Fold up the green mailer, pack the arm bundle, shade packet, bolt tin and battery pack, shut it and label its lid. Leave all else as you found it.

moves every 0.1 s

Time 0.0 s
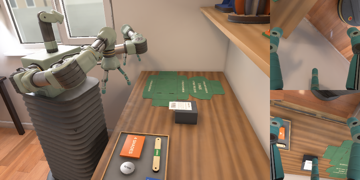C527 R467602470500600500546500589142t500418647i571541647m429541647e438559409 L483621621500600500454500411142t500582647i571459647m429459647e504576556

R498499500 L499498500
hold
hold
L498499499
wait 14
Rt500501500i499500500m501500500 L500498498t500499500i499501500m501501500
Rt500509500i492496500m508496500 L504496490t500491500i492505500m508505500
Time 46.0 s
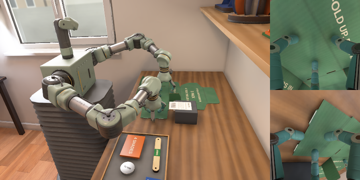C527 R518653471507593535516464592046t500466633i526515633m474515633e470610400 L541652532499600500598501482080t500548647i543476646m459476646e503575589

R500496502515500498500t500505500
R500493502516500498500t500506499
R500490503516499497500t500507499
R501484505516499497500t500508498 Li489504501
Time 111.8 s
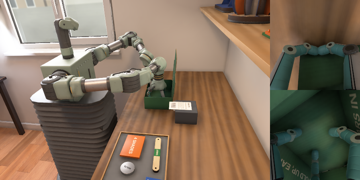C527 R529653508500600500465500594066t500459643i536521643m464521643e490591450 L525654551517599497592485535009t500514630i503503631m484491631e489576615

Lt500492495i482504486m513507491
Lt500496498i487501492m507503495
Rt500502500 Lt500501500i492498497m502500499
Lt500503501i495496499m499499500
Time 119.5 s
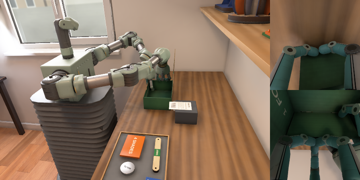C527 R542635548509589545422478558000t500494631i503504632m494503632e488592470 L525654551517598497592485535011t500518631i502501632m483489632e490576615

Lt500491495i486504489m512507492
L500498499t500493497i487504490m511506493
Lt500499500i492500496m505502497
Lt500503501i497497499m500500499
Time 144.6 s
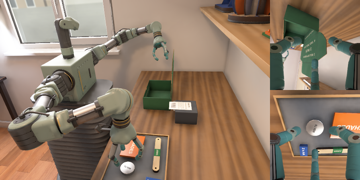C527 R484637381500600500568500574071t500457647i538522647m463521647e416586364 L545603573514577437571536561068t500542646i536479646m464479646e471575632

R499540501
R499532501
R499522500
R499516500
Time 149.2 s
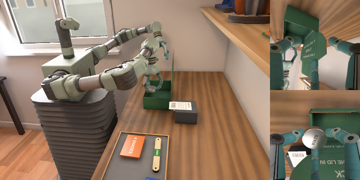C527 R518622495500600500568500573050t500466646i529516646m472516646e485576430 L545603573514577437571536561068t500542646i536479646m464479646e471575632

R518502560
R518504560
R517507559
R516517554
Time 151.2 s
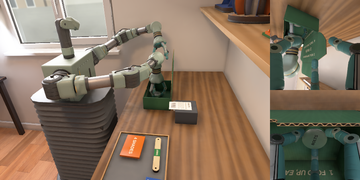C527 R528651528500600500567500574051t500466646i528516646m471516647e489594469 L545603573514577437571536561068t500542646i536479646m464479646e471575632

Rt500499500i501500500m499500500
Rt500498500i502501500m499501500
Rt500497500i503502500m498502500
Rt500497500i503502500m497502500
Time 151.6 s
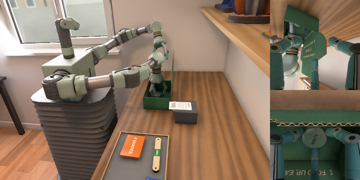C527 R528651528500600500567500574057t500462647i531518646m469517647e489594469 L545603573514577437571536561068t500542646i536479646m464479646e471575632

Rt500492500i508505500m492505500
Rt500494500
hold
hold
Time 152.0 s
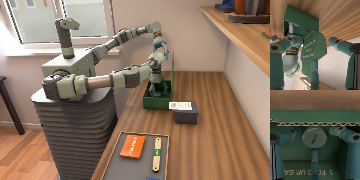C527 R528651528500600500567500574071t500456646i538522646m462522647e489594469 L545603573514577437571536561068t500542646i536479646m464479646e471575632

R499497499t500499500
R499488499
R498476499
R498460499
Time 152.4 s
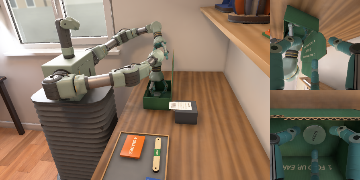C527 R528646528500600500567500574073t500456646i538522646m461522647e489591469 L545603573514577437571536561068t500542646i536479646m464479646e471575632

R497449496
R495443487
R492445475
R489458459
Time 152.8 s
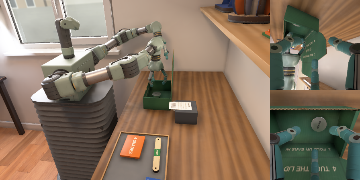C527 R527627523500600500567500574073t500456646i538522646m461522647e488579465 L545603573514577437571536561068t500542646i536479646m464479646e471575632

R486473445
R485485437e498498438
R484491434e494501436
R484494434500494500500
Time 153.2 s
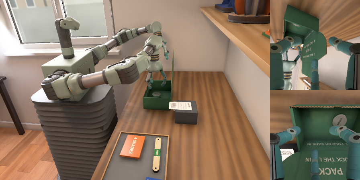C527 R522621500501600501567499574073t500456646i538522646m461522647e487575443 L545603573514577437571536561068t500542646i536479646m464479646e471575632

R484496434500488500500
R485496434499482501500
R485497434499481501500
R486497434499480501500
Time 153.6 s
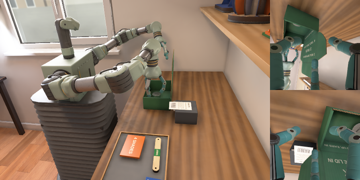C527 R518620476500600500550500587073t500456646i538522646m461522647e481574420 L545603573514577437571536561068t500542646i536479646m464479646e471575632

R487498434500480500500
R487498434500480500500
R487498433500480500500
R488498433500480500500
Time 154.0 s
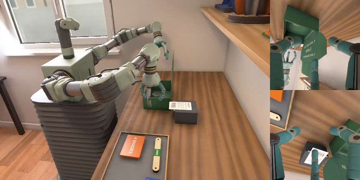C527 R514620452500600501526499597073t500456646i538522646m461522647e470572401 L545603573514577437571536561068t500542646i536479646m464479646e471575632

R489499433499480500500
R489499434499480500500
R489499434499480500500
R490499433500480500500
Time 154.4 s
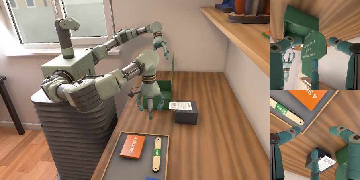C527 R511620428500600500501500600073t500456646i538522646m461522647e457571387 L545603573514577437571536561068t500542646i536479646m464479646e471575632

R491500433500480500500
R492500433500480500500
R492500433499479500500
R492500433499479500500
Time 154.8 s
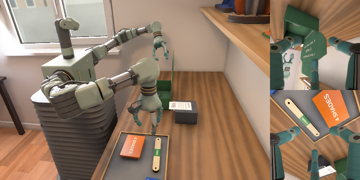C527 R509620403500600501476499597073t500456646i538522646m461522647e445571378 L545603573514577437571536561068t500542646i536479646m464479646e471575632

R493501433499480500500
R493502433500480500500
R494503434500480500500
R494504436499479499500
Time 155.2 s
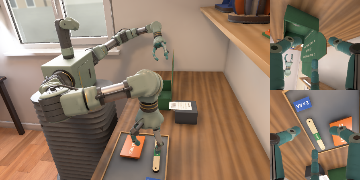C527 R508622379500600501453499588073t500456646i538522646m461522647e438571374 L545603573514577437571536561068t500542646i536479646m464479646e471575632

R495505441499479499500
R496507452499479500500
R497508464499481500500
R498506480499487500500
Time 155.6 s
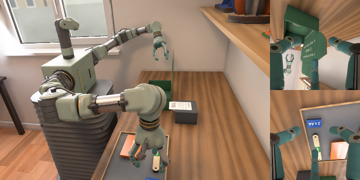C527 R507625362500600501433499574073t500456646i538522646m461522647e437572374 L545603573514577437571536561068t500542646i536479646m464479646e471575632

hold
hold
hold
R499515500t500504500i497498500m504498500
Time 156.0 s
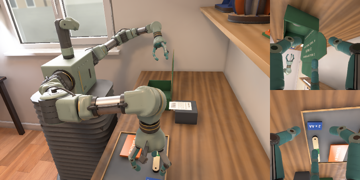C527 R507625361500600500431500572073t500456646i538522646m461522647e437573374 L545603573514577437571536561068t500542646i536479646m464479646e471575632

R500531500t500505500i496498500m505498500
R499545499500499500500t500505500
R499547500t500507499i491495499m509495498
R499541500t500501500i498499500m501499500
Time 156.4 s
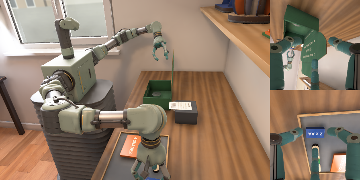C527 R507641361500600500430500571058t500463646i532519646m469518646e437580372 L545603573514577437571536561068t500542646i536479646m464479646e471575632

R499532501
R499522500
R499516500
R499509500
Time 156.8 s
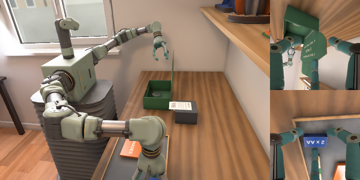C527 R507650361500600500430500571061t500461646i533519646m467519647e437585371 L545603573514577437571536561068t500542646i536479646m464479646e471575632

hold
hold
hold
Rt500504501i496498501m505497500
hold
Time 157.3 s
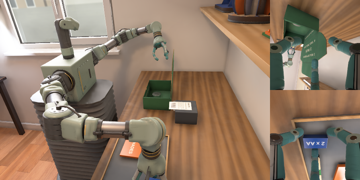C527 R507650361500600500430500571057t500464647i532519647m468518647e437585371 L545603573514577437571536561068t500542646i536479646m464479646e471575632

Rt500505500i496498500
Rt500506500i495497500m505497500
Rt500506500i495497500m505497500
Rt500505500m505497500
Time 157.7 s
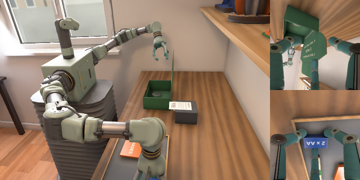C527 R507650361500600500430500571045t500470647i527516647m473515647e437585371 L545603573514577437571536561068t500542646i536479646m464479646e471575632

Ri495497500m501500500
Rt500500499i495497499
Ri494497499
Ri494497499
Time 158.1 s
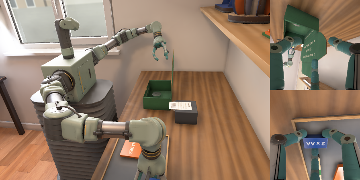C527 R507650361500600500430500571043t500471646i523513647m472516647e437585371 L545603573514577437571536561068t500542646i536479646m464479646e471575632

hold
Rt500503499i495498498m506497498
Rt500511496i486493493m517491493
Rt500519493i477487487m527485487
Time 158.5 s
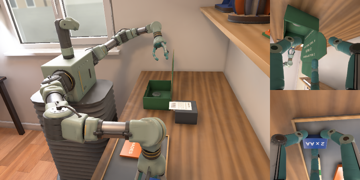C527 R507650361500600500430500571036t500475645i520509645m473515647e437585371 L545603573514577437571536561068t500542646i536479646m464479646e471575632

R499494501t500520492i474487485m529484485
R499485501i477492488m530483484
R499473501i481500492m531480483
R499461501t500511495i484505495m527479484
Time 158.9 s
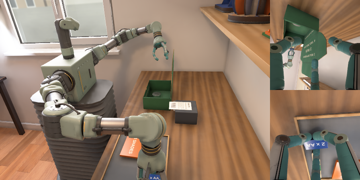C527 R507644361500600500430500571023t500484642i511496639m475519647e437583371 L545603573514577437571536561068t500542646i536479646m464479646e471575632

R499452505500501500500i486510497m526476484
R500445514500502500500t500508496i487512498m525475484
R502450528500506500500i486513497m525474483
R504462545500513500500i485514497m526474483
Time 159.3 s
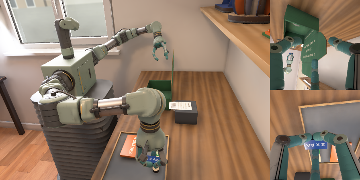C527 R508627367500600500433500575024t500484642i510497640m473517647e437575373 L545603573514577437571536561068t500542646i536479646m464479646e471575632

R505477557500519500500i486515497
R506487564500523500500i486515497
R506493566500523500500t500509496i487499493m533483484
R506496566501523500500
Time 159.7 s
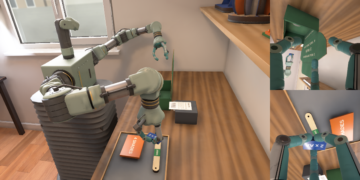C527 R510622390501600499456501590024t500484642i510500641m470515648e440572375 L545603573514577437571536561068t500542646i536479646m464479646e471575632

R505497565501523500500
R505497565501523500500
R506498565501523500500t500509495i485503493m527478484
R506498565501524500500m525476484
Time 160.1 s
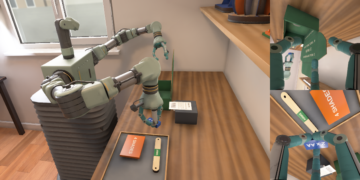C527 R512622414500600500483500599023t500484642i511496640m475519647e448572380 L545603573514577437571536561068t500542646i536479646m464479646e471575632

R506498565501524500500i484504493m524475484
R506498565500523500500i484505494
R506499565500523500500t500510495m525476484
R506499565501523500500i485506494m525476484
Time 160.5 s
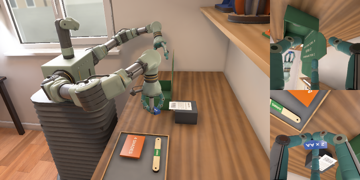C527 R514621438500600499512501599024t500483642i510496640m474517647e461573390 L545603573514577437571536561068t500542646i536479646m464479646e471575632

R506499565501523500500m525476484
R506499565501523500500
R505500565500523500500
R505500564500524499500
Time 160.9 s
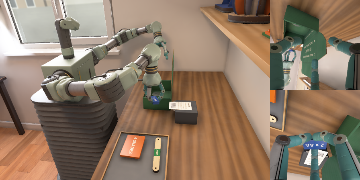C527 R516622462500600499540501592024t500483642i510497639m471515648e473574405 L545603573514577437571536561068t500542646i536479646m464479646e471575632

R506500564501524499500
R506501564501523500500i486506495m528477484
R506503564501520500500
R505505564500514500500
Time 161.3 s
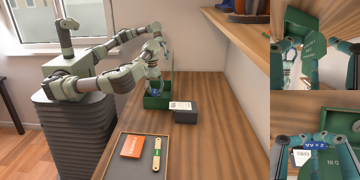C527 R518623486500600500563501577023t500484642i509497640m470514648e483576423 L545603573514577437571536561068t500542646i536479646m464479646e471575632

R505511562500509499500
R505520558
R504533545
R502545528i487506495m530478483
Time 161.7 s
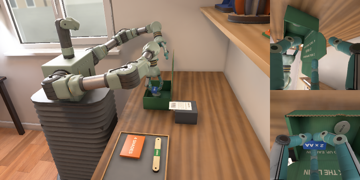C527 R520632506500600499568501574023t500484642i509497640m470514648e488581442 L545603573514577437571536561068t500542646i536479646m464479646e471575632

R500547512
R499542503
R498532500
R498523499
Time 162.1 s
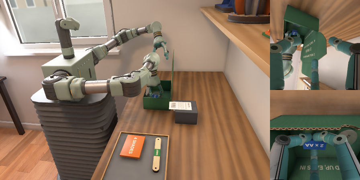C527 R520647508500600500567500574023t500484642i509498640m470514648e490592444 L545603573514577437571536561068t500542646i536479646m464479646e471575632

R499516499
R499511499
R499507499
hold
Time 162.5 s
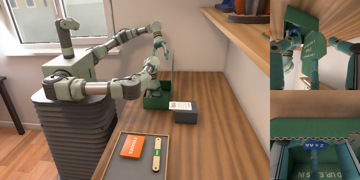C527 R520651508500600500567500574023t500484642i509498640m470514648e489596444 L545603573514577437571536561068t500542646i536479646m464479646e471575632

Ri487507495m530477482
hold
hold
Rt500509496i488500494m534484483
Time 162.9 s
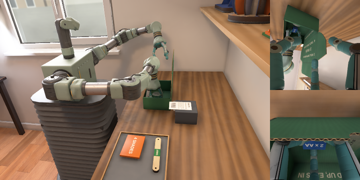C527 R520651508500600499567500574023t500484642i509498640m469514648e489596444 L545603573514577437571536561068t500542646i536479646m464479646e471575632

hold
R498499498
Ri486502493m530480483
Rt500509495m526477484
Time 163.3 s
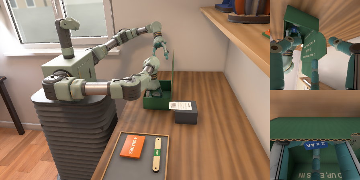C527 R520651507500600499567500574023t500484642i511496640m475518647e489596444 L545603573514577437571536561068t500542646i536479646m464479646e471575632

hold
Ri485504493m525476484
hold
Rt500507497i490500495m521484490
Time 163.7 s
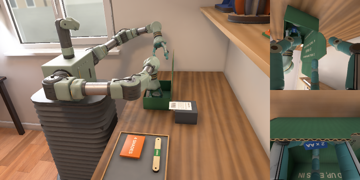C527 R520651507500600499567500574023t500484642i510495639m474517647e489596444 L545603573514577437571536561068t500542646i536479646m464479646e471575632

Rt500502499i496501499m507493498
Rt500499500i501500500m500501500
Rt500498500i502502500m498501500
Rt500497500i503502500m498501499
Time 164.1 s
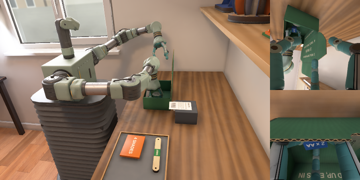C527 R520651507500600499567500574027t500482642i512496639m472520648e489596444 L545603573514577437571536561068t500542646i536479646m464479646e471575632

Rt500496500i504503500m497501499
Rt500483503i520516505m490504499
Rt500482503i520520506m489503499
Rt500485503i517518505m494501499
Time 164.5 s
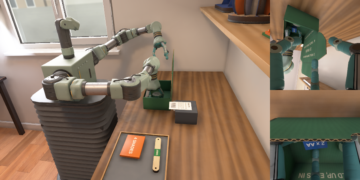C527 R520651507500600500567500574056t500465645i528511644m464522647e489597444 L545603573514577437571536561068t500542646i536479646m464479646e471575632

Ri509511503m500498500
R499497500t500497501i504506501
R499489500i502503501
R499477499
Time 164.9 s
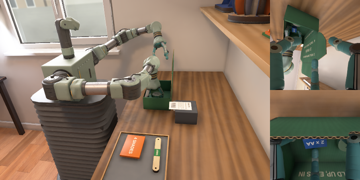C527 R520649507500600500567500574063t500461646i534519646m465521647e489596444 L545603573514577437571536561068t500542646i536479646m464479646e471575632

R499463499i501501501
R498453498t500499500i500501500
R498445493
R497444485
